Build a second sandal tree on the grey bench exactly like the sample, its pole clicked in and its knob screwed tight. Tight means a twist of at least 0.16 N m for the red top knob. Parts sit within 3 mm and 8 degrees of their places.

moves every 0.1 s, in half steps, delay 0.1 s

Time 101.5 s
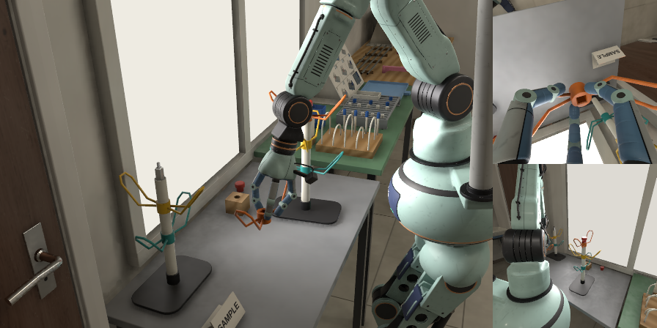C525 R507651509476596485411473464035t500475647i523512647m477512647e569524540

R461400486503498498500i492499497
R457400487503498498500
R453402489m508500498
R445408491503500498500
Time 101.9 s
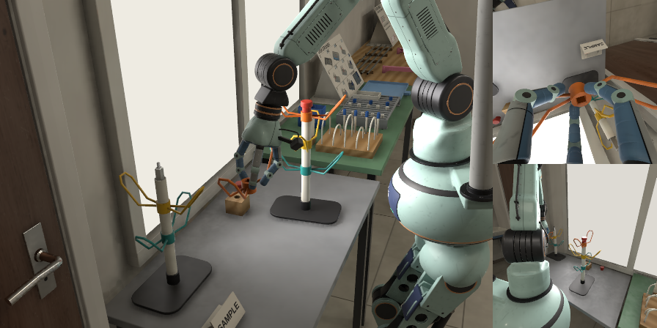C525 R498629506478597488411475462035t500475647i523512646m477512647e577519542

R434416496503500498500i491499498
R423430501503500498500
R410444506503500498500m509500498
R401462512503502498500i491499497
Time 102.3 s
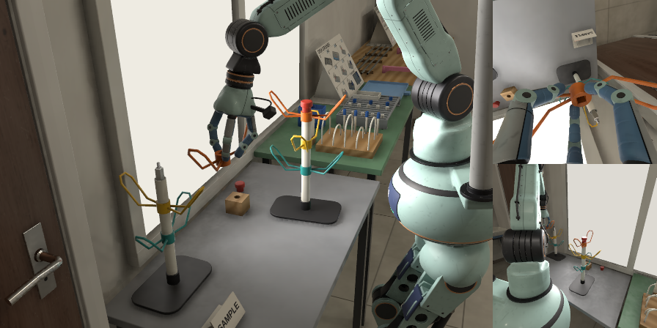C525 R483611506480597490410478462035t500475647i523513647m477513647e573521541

R396478518503502498500
R395490520
R400502522501502502500i491499497
R414508520m510499497
